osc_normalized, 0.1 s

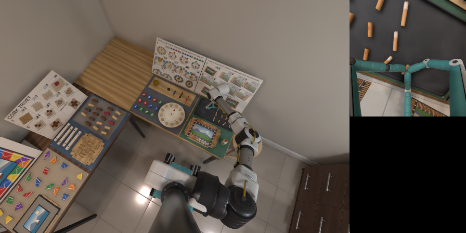R 645 -53 -16, 0 0 -100, 19 98 0, 3, tips 0 -11 167, 5 4 168, -6 4 168. Camera 30 17 1179, 33 15 -93, 39 -92 0

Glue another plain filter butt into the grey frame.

[0.000, 0.000, 0.024, 0.000, 0.000, 0.000, 1.00, 0.000, 0.000, 0.000, -0.006, -0.002, 0.002, 0.006, -0.005, 0.003]
